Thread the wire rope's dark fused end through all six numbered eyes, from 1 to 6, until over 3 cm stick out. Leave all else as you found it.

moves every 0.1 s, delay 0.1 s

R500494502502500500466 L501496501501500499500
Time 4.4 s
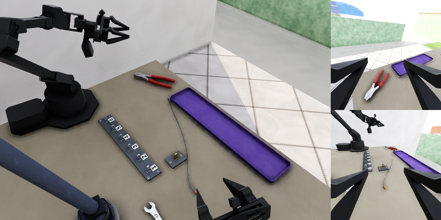C543 R529637332469523592594498533066 L469613463596528507508496400066

R497492508501499501500
R492489517500496501500
R484485531498492502500
R477483543496488503500
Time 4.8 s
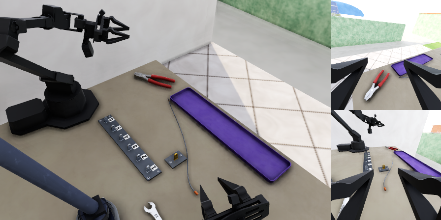C543 R528636334467524591594500534040 L469613463596528507508496400066

R473483552493486502500
R472485556490486500500
R474490559488487497500
R476496560486489494500
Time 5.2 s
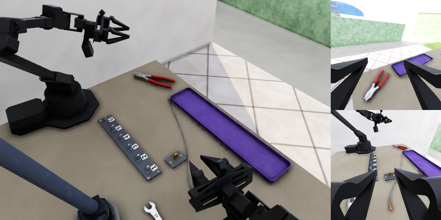C543 R519633349453531583588510546032 L469613463596528507508496400066

R480503562485492491500
R484509563484495488500
R488514563485499486500
R492519562487502485500
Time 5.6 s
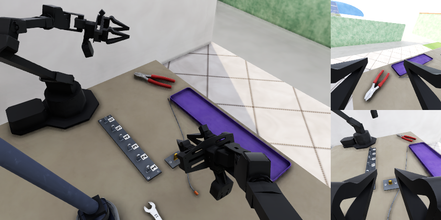C543 R513636368450550570585516550032 L469613463596528507508496400066

R496522561489504485500
R499524560491506485500
R502525559493508485500
R503525558495510485500
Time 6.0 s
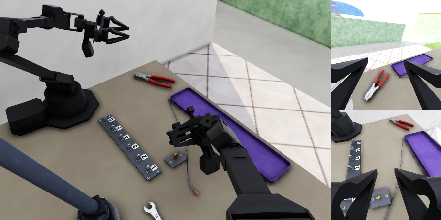C543 R511646386462567563590513541032 L469613463596528507508496400066

R503521552497509487500
R503514543499508489500
R502506531501505492500
R502498521
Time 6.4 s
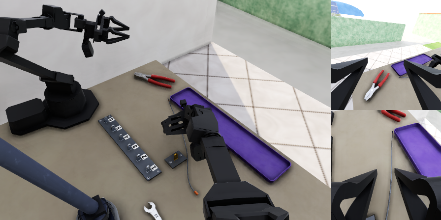C543 R511656400476575562595505531032 L469613463596528507508496400066

R501493513503501497500
hold
hold
hold
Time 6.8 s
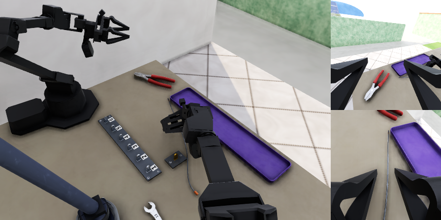C543 R512659404481576562596501528032 L469613463596528507508496400066

R498488505503501500494
R498491509504503500500
R498496512505505500483
R498500514505506500500
R498503514505506500496
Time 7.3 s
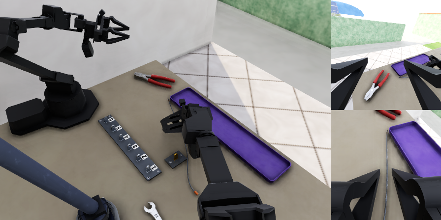C543 R513660405483576563597501525017 L469613463596528507508496400066

R498506510503504500500
R498506506
R499504504502500500500
R499500504
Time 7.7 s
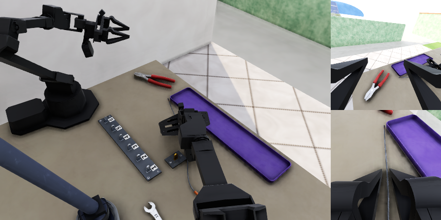C543 R512666407487576564598500520013 L469613463596528507508496400066

R499499503
hold
hold
R499496502
R499495502502500500497
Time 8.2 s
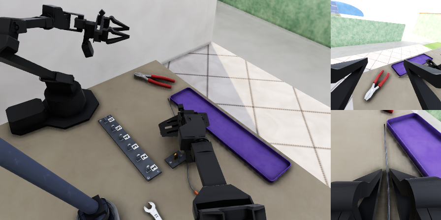C543 R512666407487575565598500520013 L469613463596528507508496400066

hold
R501495502501500500497
hold
R503494502501501500497
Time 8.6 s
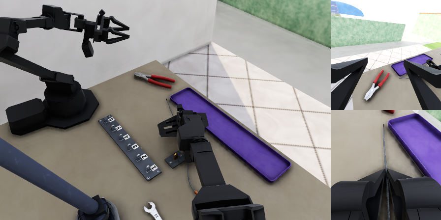C543 R511667407486575565598500521004 L469613463596528507508496400066

hold
R504491502
R503476499503500500500
R503458496505500500500
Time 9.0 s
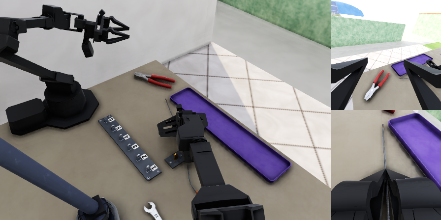C543 R511667407486575565598501520000 L469613463596528507508496400066

R502448491
R502442491
R501446495
hold
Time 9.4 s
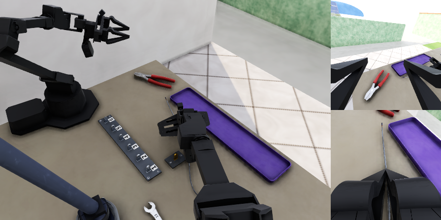C543 R512662404486575564598500520000 L469613463596528507508496400066

hold
R500470503
hold
hold
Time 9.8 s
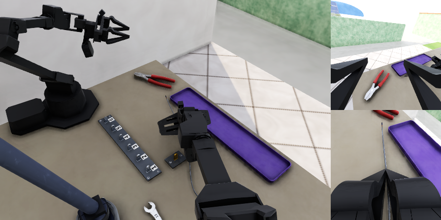C543 R512659402486575564598500520000 L469613463596528507508496400066

hold
R502467495 L503500493501502502464
R503466485 L506504484501505504500
R504464470506499501500 L510507472501510508500
R505464459506498501500 L513510463502513512500
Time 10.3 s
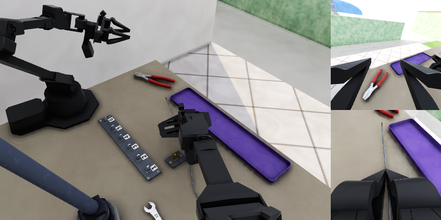C543 R512659399486575564598500521000 L470614461595531504505496400049

R507467450505497501500 L514513458503515514500
R508471446505497501500 L515514456504516515500
R508476444505495501500 L515515456505516516500
R507481443504494501500 L516516456505515516500
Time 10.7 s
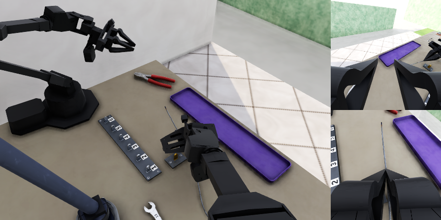C543 R514656382483575564597499526000 L474620447588546489490495401030

R508484443504494501500 L516516455506515516500
R508487444503494502500 L516515454507515516500
R508488444503494502500 L515514453508515515500
R507489444502494503500 L514514451509516514500
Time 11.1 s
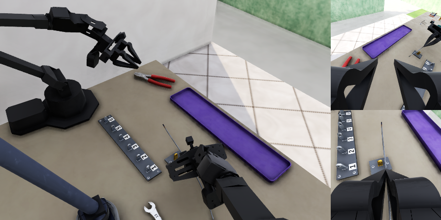C543 R516656363478575562593498536000 L478628432574563477475494403030

R507490444502494503500 L514514451510516514500
R505491444502494503500 L515515450510516514500
R502495444502493502500 L515517449511516514500
R498499447502493502500 L514519447511516513500
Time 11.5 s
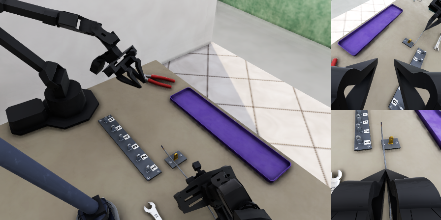C543 R518657344471575559589498545000 L482634415556578472460495408030

R492501457502493502500 L514519445511517513500
R489502468502494503500 L514518443511517512500
R490500481502496502500 L514518441511517512500
R492497490 L513518439511516511500
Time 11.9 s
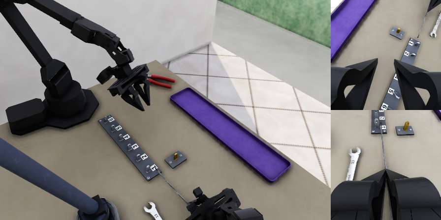C543 R517660330466575557585498553000 L485642398536589473446497416030

R494494496 L511519438511516511500
L509519436511516510500
R498491501 L506518436510516509500
L505516437509515508500
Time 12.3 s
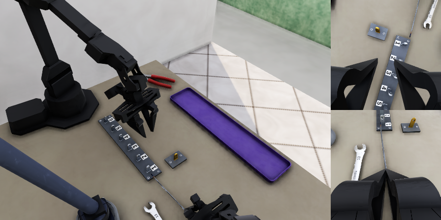C543 R515661328465575556584499554000 L487650379519596480432498426030

L504512447507513507500
L504508459505509505500
L505503473503506502500
L505500483501503501500
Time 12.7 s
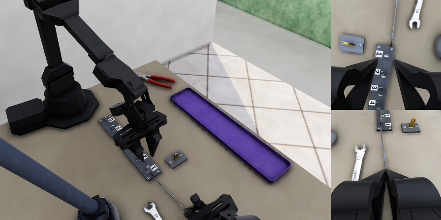C543 R515661328465575556584499554000 L487655364508599486423497436030

hold
L504496494
hold
hold
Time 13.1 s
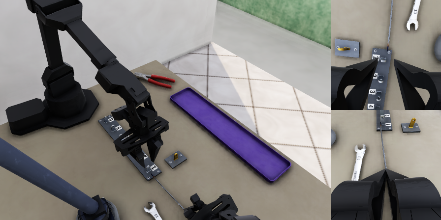C543 R515661328465575556584499554000 L488656361506599488422497437030

R498493508502501500500
R497494513502503500500
R496495516
R495496516502503500500
hold
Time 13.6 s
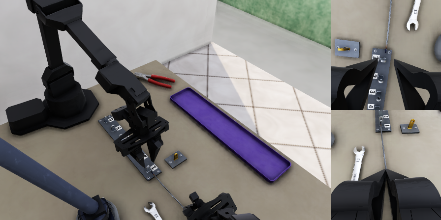C543 R514661330466575557585499553000 L488656361506599488422497437030

hold
hold
hold
R498494507
R496494508502501500500
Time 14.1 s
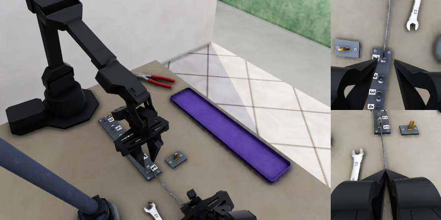C543 R513662331466575557586499552000 L488656361506599488422497437030

R495495509
R495495510
R494494513502500500500
R493493516
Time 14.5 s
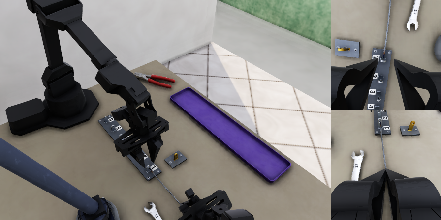C543 R512662332467575557586499551000 L488656361506599487422497437030

R490493518
R488494519
R490494516
hold
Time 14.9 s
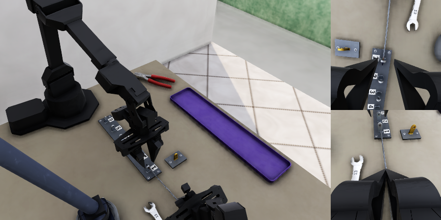C543 R510661335467575557586499551000 L488656361506599487422497437030

R497494508
hold
hold
hold
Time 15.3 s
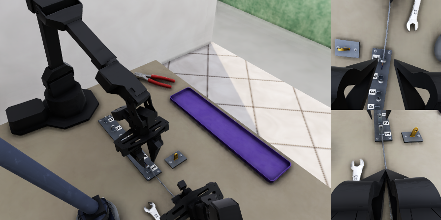C543 R508662337467575557586499551000 L488656361506599487422497437030

R497494509 L500497501499502497496
R494493513 L498500506500503496500
R492493517503499501500 L496506511501505495500
R491492518 L495508512501506495492
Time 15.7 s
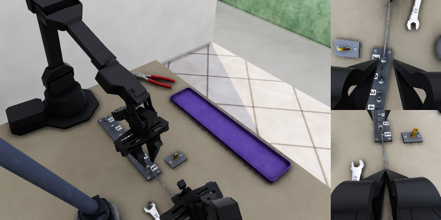C543 R508662338467575557586499551000 L488657362507599488421498438026

R493492516 L497506510500505495500
L499503507500504495500
R496493508
L502494501
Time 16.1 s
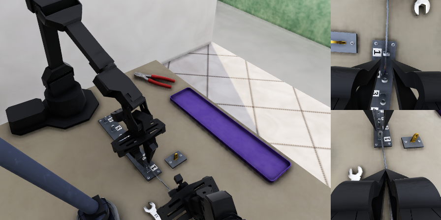C543 R506661341466574558586499551000 L486663366509599490418502442018

hold
L502491498498501498482
hold
hold
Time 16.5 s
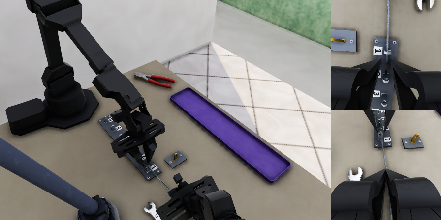C543 R506661341466574558586499551000 L485664367509599491418503443017

L503490498
hold
hold
R498494508 L501491499
